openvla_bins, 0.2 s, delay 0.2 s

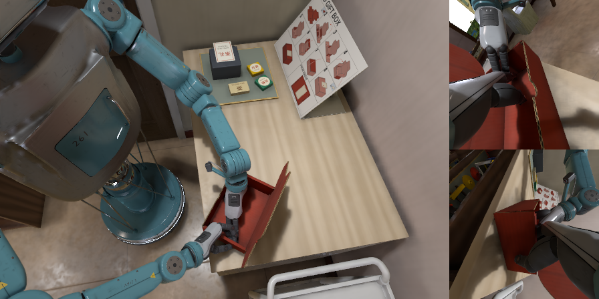R 18 283 798, 66 46 60, 33 -89 32, 5, tips 16 36 123, 20 56 122, 5 56 122. L 33 201 876, 13 35 93, 6 -94 34, 58, tips 17 -72 102, 25 -140 102, 4 -150 106. Base. Camera 1704, 1 -45 -89

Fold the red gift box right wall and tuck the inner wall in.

128 128 128 128 128 128 0 128 128 128 128 128 128 128 128 128 128 128 128 128 128 128 161 127 128 129 129 128 128 129 129 128 128 128 128
